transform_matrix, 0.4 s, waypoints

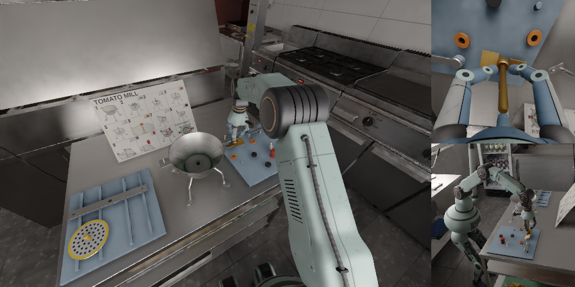R 595 -85 78, -1 1 -100, 9 100 1, 23, tips 0 -19 146, 17 10 147, -17 10 146. Base. Camera 52 186 632, 67 -20 -71, -29 -96 0
matrix: -0.996 0.087 -0.011 0.595 0.087 0.996 0.007 -0.085 0.012 0.006 -1.000 0.078; gripper: 0.023; thumb: 0.000 -0.019 0.146; index: 0.017 0.010 0.147; middle: -0.017 0.010 0.146
base: 0.000 0.000 0.000

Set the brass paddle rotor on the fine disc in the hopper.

matrix: -0.996 0.087 -0.010 0.597 0.087 0.996 0.007 -0.085 0.011 0.006 -1.000 0.078; gripper: 0.024; thumb: 0.000 -0.020 0.147; middle: -0.017 0.010 0.147
